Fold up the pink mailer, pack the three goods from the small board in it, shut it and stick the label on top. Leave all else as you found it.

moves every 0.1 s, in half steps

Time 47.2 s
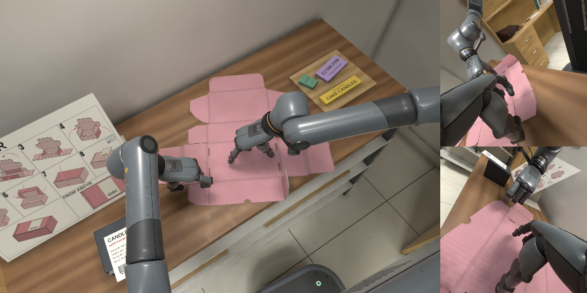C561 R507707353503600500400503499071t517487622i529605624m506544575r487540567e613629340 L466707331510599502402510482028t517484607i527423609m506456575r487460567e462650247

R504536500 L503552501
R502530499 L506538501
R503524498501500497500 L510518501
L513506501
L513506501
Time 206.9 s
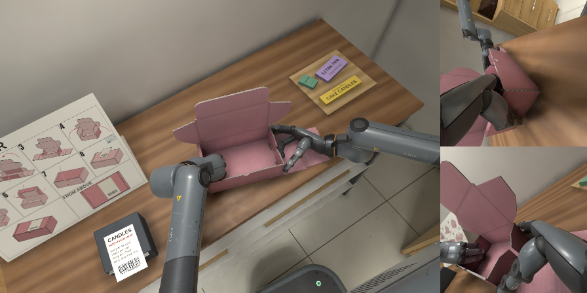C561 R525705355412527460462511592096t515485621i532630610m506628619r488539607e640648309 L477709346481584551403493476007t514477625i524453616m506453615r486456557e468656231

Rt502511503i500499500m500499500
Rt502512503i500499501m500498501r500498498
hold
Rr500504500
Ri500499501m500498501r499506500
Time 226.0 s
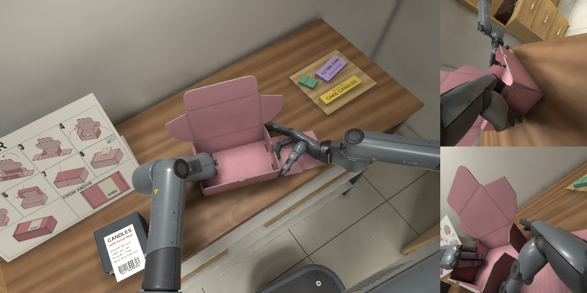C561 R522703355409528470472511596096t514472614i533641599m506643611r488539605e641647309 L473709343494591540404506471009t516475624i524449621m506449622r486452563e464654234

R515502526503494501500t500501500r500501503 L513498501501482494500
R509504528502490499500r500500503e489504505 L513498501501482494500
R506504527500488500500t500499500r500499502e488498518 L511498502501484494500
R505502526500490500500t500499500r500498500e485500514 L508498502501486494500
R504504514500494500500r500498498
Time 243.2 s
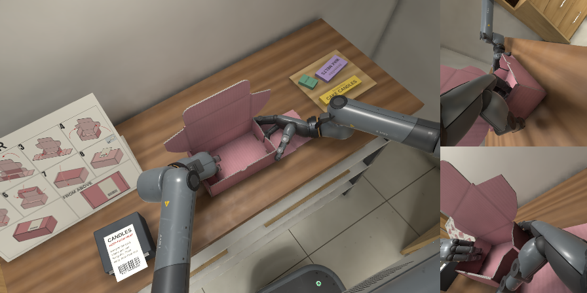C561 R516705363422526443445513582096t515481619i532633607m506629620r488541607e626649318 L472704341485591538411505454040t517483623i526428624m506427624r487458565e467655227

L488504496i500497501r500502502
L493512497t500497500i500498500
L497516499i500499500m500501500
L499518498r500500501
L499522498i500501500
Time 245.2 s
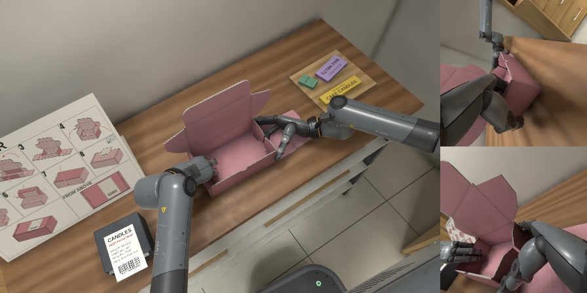C561 R516705363422526443445513582096t515481619i532633607m506629620r488541607e626649318 L470706339484590540412505453036t517479624i526428624m506427625r487460564e466655225

Li500499500
Lr500500503
Lr500500504
hold
Lt501491500i499506501m500508500
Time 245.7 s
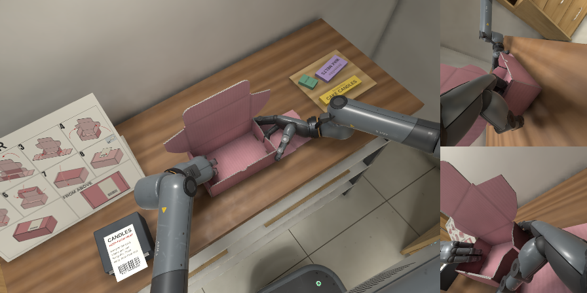C561 R516705363422526443445513582096t515481619i532633607m506629620r488541607e626649318 L470706339484590540412505453036t517479624i526427624m506427625r487460564e466655225

Lt502485500r500500504
Lt502485500m500508500
Lt502484498i499506500m500508499
Li499506500m500509498
Li499506500m500509498
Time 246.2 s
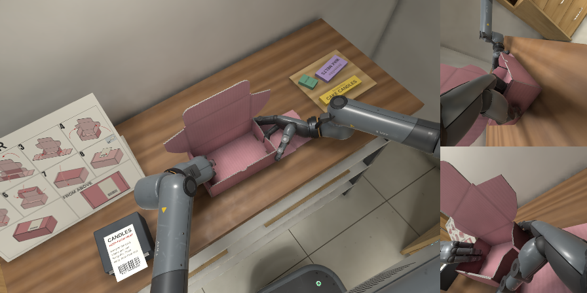C561 R516705363422526443445513582096t515481619i532633607m506629620r488541607e626649318 L470706339485590540412506453011t519461623i525433626m506435626r487460564e467655225

Lt502490497i499508499
Lt503485496
Lt504481494
Lt504478492
L496526498t504479492
Lt503481492
hold
Lt502487493i499506498m500507498
Lt503484492i499513497m500512495
Lt503483492
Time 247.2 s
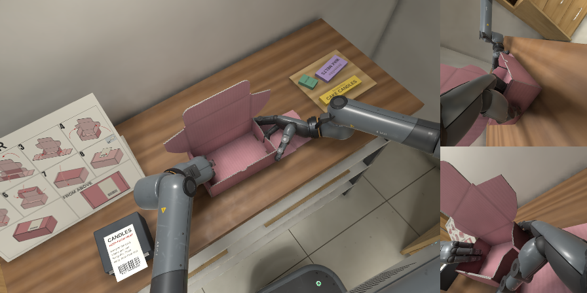C561 R516705363422526443445513582096t515481619i532633607m506629620r488541607e626649318 L470706339485590540412506453009t520460623i525434626m506435626r487460565e466655225

Lt503483492i499512497
Li499511497
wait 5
L497522495
hold
L497520495
L497518495
L497516495
hold
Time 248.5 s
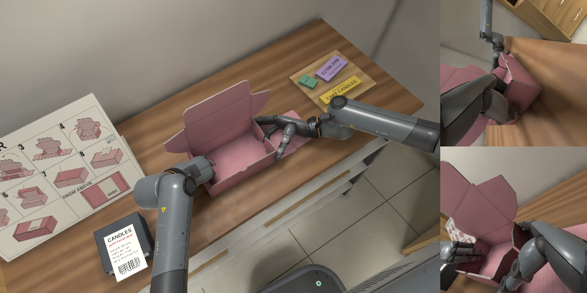C561 R516705363422526443445514582096t515481619i532633607m506629620r488541607e626649318 L470706339485591540412506453009t520460623i525435626m506435626r487460565e466655225

hold
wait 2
L497514495
L497512495
L497510495
hold
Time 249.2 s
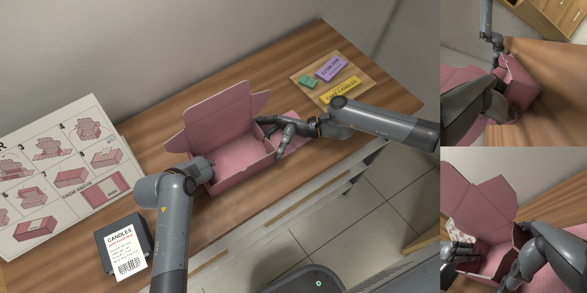C561 R516705363422526443445514582096t515481619i532633607m506629620r488541607e626649318 L470705339485591539412505453007t520459622i525436626m506436626r487460565e466655225

L498510497
hold
hold
hold
L498510497t503484492m500510496
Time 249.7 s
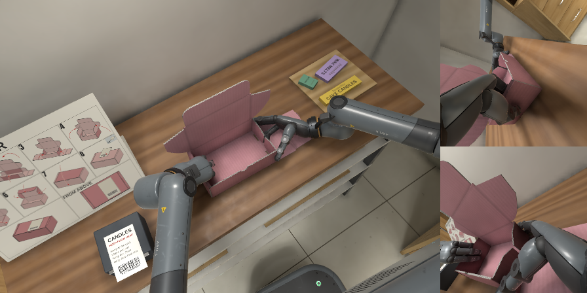C561 R516705363422526443445514582096t515481619i532633607m506629620r488541607e626649318 L470705339484591539412505453005t520459622i525437626m506437625r487460566e466655225

Li499508498
Lt504479490i499512496m500512494
Lt504476488i499513496
hold
Li499512496
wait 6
L499514498
L501520497
L502524499
L501528497
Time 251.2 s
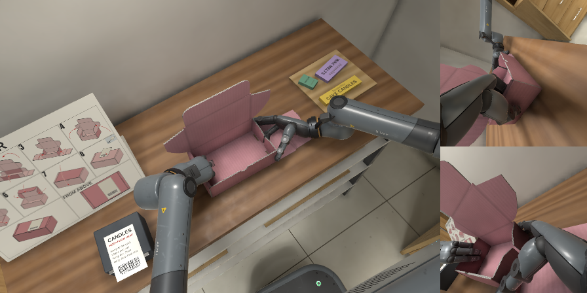C561 R516705363422526443445513582096t515481619i532633607m506629620r488541607e626649318 L470705339484590540412505453003t521458622i525438625m506438625r487460566e466655225

L501532497
L501534497
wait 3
R498510497 Lt498511500i500501500m500501500r500500501
Lt499510499i500501500m500501500
Lt499510499i500500501m500501500
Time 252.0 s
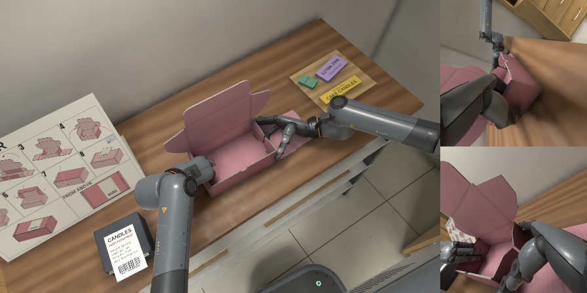C561 R516705363422526443445514582096t515481619i532633607m506629620r488541607e626649318 L470706340484590540412506453011t520466621i525439626m506439625r487459563e466655225

L497532495494498499500t499508500i500500499m500499500r500500503
Lt500501501i500500499m500499500
Lt500497501m500500499
Lm500501500
hold
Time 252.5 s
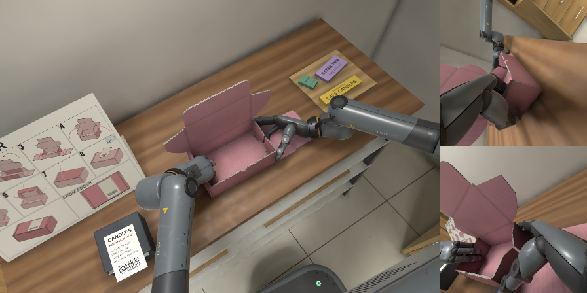C561 R516705363422526443445514582096t515481619i532633607m506629620r488541607e626649318 L470706340484590540412506453012t519467622i525438625m506438625r487459562e467655225

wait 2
Rt500501500i501505496m500500498r500497498
Rm500503497r500495497
Rm500504496r501493496
Rt500503501i501504495m500500498r501493496
Rt500508503i500503497m500498501
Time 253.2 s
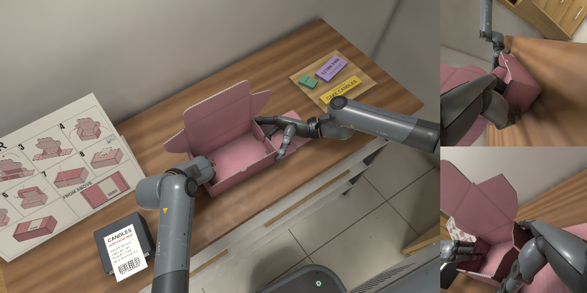C561 R516705362422526443444513582096t515482619i532636604m506632616r488536604e626649318 L470706340484590540412506453012t519466622i525438625m506438625r487459562e467655225

Rt501511504i500501498m500497503r500500501
Rt501511504m500495505r500505503
Rt500507502i500499500r499507504
Rt500504501i500504496m500493505r499507503
Rt500504501m500490506r499507503
